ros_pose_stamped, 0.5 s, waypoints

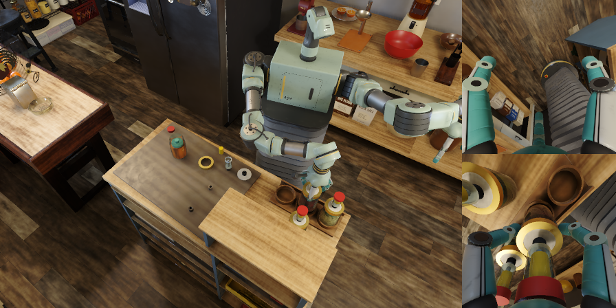R 445 158 159, 0 0 -100, -100 8 0, 67, tips 0 -41 146, 36 22 146, -35 21 146. L 164 587 281, 0 0 -100, 96 -27 0, 142, tips 0 82 147, 71 -41 147, -71 -41 147. Base. Camera 1157 81 1221, -58 -22 -79, -33 94 -1
right_pose: {position: {x: 0.4452, y: 0.1577, z: 0.1587}, orientation: {x: 0.679, y: -0.734, z: 0.002, w: 0.000}}
right_gripper: {position: 0.0670}
right_thumb: {thumb_x: 0.0000, thumb_y: -0.0411, thumb_z: 0.1459}
right_index: {index_x: 0.0365, index_y: 0.0222, index_z: 0.1462}
right_middle: {middle_x: -0.0347, middle_y: 0.0213, middle_z: 0.1465}
left_pose: {position: {x: 0.1637, y: 0.5868, z: 0.2806}, orientation: {x: 0.796, y: 0.605, z: 0.000, w: 0.000}}
left_gripper: {position: 0.1421}
left_thumb: {thumb_x: 0.0000, thumb_y: 0.0820, thumb_z: 0.1466}
left_index: {index_x: 0.0711, index_y: -0.0410, index_z: 0.1465}
left_middle: {middle_x: -0.0711, middle_y: -0.0410, middle_z: 0.1465}
base: {forward: 0.0000, left: 0.0000, turn_left: 0.000}

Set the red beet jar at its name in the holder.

right_pose: {position: {x: 0.4451, y: 0.1570, z: 0.1465}, orientation: {x: 0.679, y: -0.734, z: 0.002, w: 0.000}}
right_gripper: {position: 0.0521}
right_thumb: {thumb_x: 0.0000, thumb_y: -0.0120, thumb_z: 0.1355}
right_index: {index_x: -0.0013, index_y: 0.0009, index_z: 0.1292}
right_middle: {middle_x: 0.0022, middle_y: 0.0021, middle_z: 0.1285}
left_pose: {position: {x: 0.1635, y: 0.5867, z: 0.2807}, orientation: {x: 0.796, y: 0.605, z: 0.000, w: 0.000}}
base: {forward: 0.0001, left: 0.0002, turn_left: 0.000}
